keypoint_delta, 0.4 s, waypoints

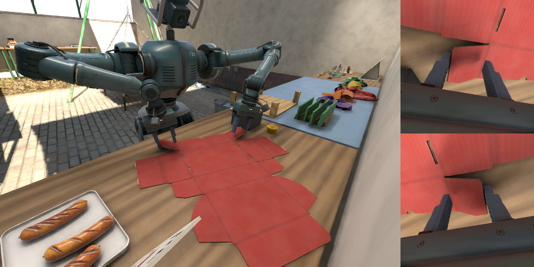R -117 362 612, 19 98 8, -91 21 -36, 51. L 188 360 733, -20 98 -9, -91 -21 -36, 51. Base. Camera 398, 2 46 89, 100 -3 0

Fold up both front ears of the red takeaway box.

R528475511519486507531499511 L472475490481486492469499487 B500500500
